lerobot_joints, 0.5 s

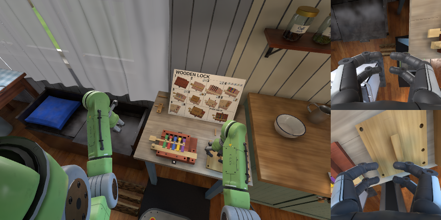R joints -4 -6 32 78 133 131 -112, 471 -167 881, -1 1 -100, -37 -93 0, 28, tips 18 -22 131, 18 23 131, -18 23 131, -18 -22 131. L joints 26 -25 70 66 44 -125 101, 454 380 982, 16 7 -98, -11 -99 -9, 15, tips 18 15 131, 18 -16 130, -18 -16 131, -18 16 131. Torso joints 814. Base. Camera 106 19 1655, 61 15 -78, 24 -97 0
{"right_j1.pos": -4.1, "right_j2.pos": -6.0, "right_j3.pos": 31.5, "right_j4.pos": 78.0, "right_j5.pos": 133.1, "right_j6.pos": 130.6, "right_j7.pos": -111.6, "right_grip.pos": 23, "right_thumb_x.pos": 18.2, "right_thumb_y.pos": -21.9, "right_thumb_z.pos": 131.0, "right_index_x.pos": 18.4, "right_index_y.pos": 22.5, "right_index_z.pos": 131.0, "right_middle_x.pos": -18.4, "right_middle_y.pos": 22.5, "right_middle_z.pos": 131.1, "right_ring_x.pos": -18.4, "right_ring_y.pos": -22.4, "right_ring_z.pos": 130.8, "left_j1.pos": 26.2, "left_j2.pos": -25.5, "left_j3.pos": 70.5, "left_j4.pos": 65.9, "left_j5.pos": 44.3, "left_j6.pos": -125.4, "left_j7.pos": 101.0, "left_grip.pos": 12, "left_thumb_x.pos": 18.4, "left_thumb_y.pos": 15.3, "left_thumb_z.pos": 130.7, "left_index_x.pos": 18.4, "left_index_y.pos": -15.7, "left_index_z.pos": 130.4, "left_middle_x.pos": -18.4, "left_middle_y.pos": -15.7, "left_middle_z.pos": 130.8, "left_ring_x.pos": -18.4, "left_ring_y.pos": 15.6, "left_ring_z.pos": 130.7, "t1.pos": 813.9, "forward.pos": 0.0, "left.pos": 0.0, "turn_left.pos": 0.0}

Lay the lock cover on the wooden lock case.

{"right_j1.pos": 1.8, "right_j2.pos": -0.7, "right_j3.pos": 28.6, "right_j4.pos": 70.5, "right_j5.pos": 138.3, "right_j6.pos": 121.4, "right_j7.pos": -130.1, "right_grip.pos": 23, "right_thumb_x.pos": 18.2, "right_thumb_y.pos": -22.1, "right_thumb_z.pos": 131.0, "right_index_x.pos": 18.4, "right_index_y.pos": 22.6, "right_index_z.pos": 130.9, "right_middle_x.pos": -18.4, "right_middle_y.pos": 22.6, "right_middle_z.pos": 131.1, "right_ring_x.pos": -18.4, "right_ring_y.pos": -22.9, "right_ring_z.pos": 130.7, "left_j1.pos": 26.3, "left_j2.pos": -25.6, "left_j3.pos": 70.5, "left_j4.pos": 66.0, "left_j5.pos": 44.3, "left_j6.pos": -125.5, "left_j7.pos": 101.0, "left_grip.pos": 12, "left_thumb_x.pos": 18.4, "left_thumb_y.pos": 15.3, "left_thumb_z.pos": 130.7, "left_index_x.pos": 18.4, "left_index_y.pos": -15.8, "left_index_z.pos": 130.4, "left_middle_x.pos": -18.4, "left_middle_y.pos": -16.0, "left_middle_z.pos": 130.7, "left_ring_x.pos": -18.4, "left_ring_y.pos": 15.9, "left_ring_z.pos": 130.6, "t1.pos": 813.9, "forward.pos": -0.1, "left.pos": 0.0, "turn_left.pos": 0.0}
